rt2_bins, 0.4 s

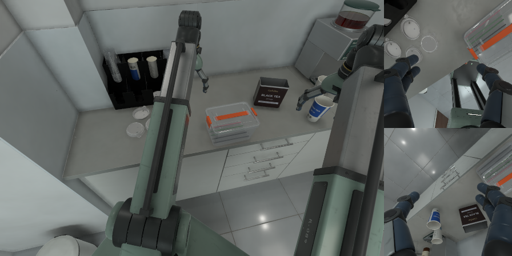R 629 -86 311, 5 4 -100, -10 99 3, 103, tips 0 -61 145, 12 59 147, -12 59 147. L 544 376 286, 5 2 -100, 9 -100 -1, 104, tips 0 61 146, 12 -59 147, -12 -59 147. Camera 24 42 747, 54 34 -77, 54 -84 0

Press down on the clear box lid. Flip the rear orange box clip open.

0 148 184 110 142 113 182 102 128 134 128 128 117 128 128 117 128 126 101 113 119 133 178 101 128 122 129 128 139 128 128 139 128
